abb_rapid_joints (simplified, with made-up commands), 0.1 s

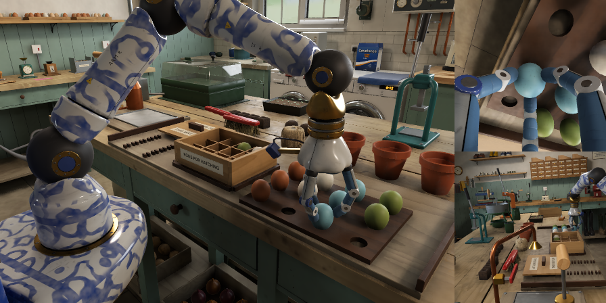R joints 28 38 -56 95 36 63 -76, 252 -449 59, 3 -4 -100, 95 -31 4, 34, tips 0 -25 147, 20 11 147, -23 13 147. Torso joints 484. Base. Camera -300 -538 386, 83 43 -36, 46 -89 -2
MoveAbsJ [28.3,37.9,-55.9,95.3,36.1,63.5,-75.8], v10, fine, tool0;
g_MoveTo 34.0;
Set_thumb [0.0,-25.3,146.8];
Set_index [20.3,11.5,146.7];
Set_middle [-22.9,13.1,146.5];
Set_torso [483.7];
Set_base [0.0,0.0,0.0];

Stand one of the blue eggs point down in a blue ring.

g_MoveTo 18.3;
Set_thumb [0.0,-18.3,144.2];
Set_index [12.7,7.8,143.5];
Set_middle [-16.2,9.4,143.9];
Set_base [-0.1,-0.2,0.0];
